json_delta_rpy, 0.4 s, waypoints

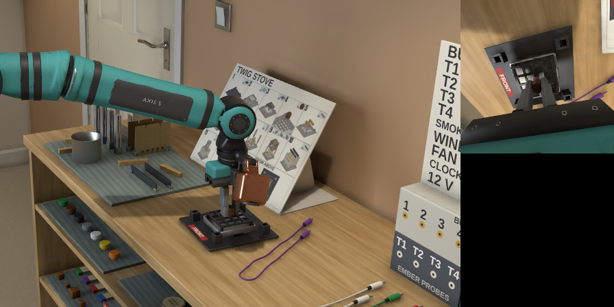R 567 -366 51, 0 -1 -100, 90 -43 0, 17. Base. Camera -669 -1296 795, 74 56 -36, 62 -79 4

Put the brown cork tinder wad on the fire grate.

{"arm": {"position": {"x": -0.1, "y": 0.9, "z": -1.1}, "grip": 0.34}, "base": {"forward": 0.2, "left": 0.0, "turn_left": 0.0}}
